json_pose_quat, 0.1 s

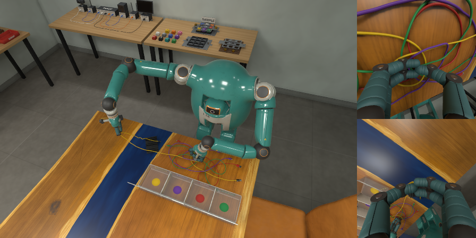R 429 -499 966, 0 0 -100, -81 -58 -1, 0, tips 0 -7 129, 12 3 130, -12 3 130. L 319 -60 765, -5 -34 -94, -16 -93 34, 0, tips 0 6 128, 12 -2 129, -12 -2 129. Base. Camera 1056 182 2017, -60 -28 -75, -37 93 -4
{"right": {"position": [0.429, -0.499, 0.966], "rotation": [0.003, -0.889, 0.457, -0.001], "gripper": 0.000, "thumb": [0.000, -0.007, 0.129], "index": [0.012, 0.003, 0.130], "middle": [-0.012, 0.003, 0.130]}, "left": {"position": [0.319, -0.060, 0.765], "rotation": [0.172, 0.981, -0.086, -0.010], "gripper": 0.000, "thumb": [0.000, 0.006, 0.128], "index": [0.012, -0.002, 0.129], "middle": [-0.012, -0.002, 0.129]}, "base": [0.000, 0.000, 0.000]}

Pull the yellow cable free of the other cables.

{"right": {"position": [0.427, -0.483, 1.005], "rotation": [0.004, -0.919, 0.394, -0.014], "thumb": [0.000, -0.002, 0.126], "index": [0.012, 0.000, 0.128], "middle": [-0.012, -0.001, 0.128]}, "left": {"position": [0.319, -0.061, 0.763], "rotation": [0.174, 0.981, -0.086, -0.011], "thumb": [0.000, 0.004, 0.127], "index": [0.012, -0.001, 0.129], "middle": [-0.012, 0.000, 0.128]}}
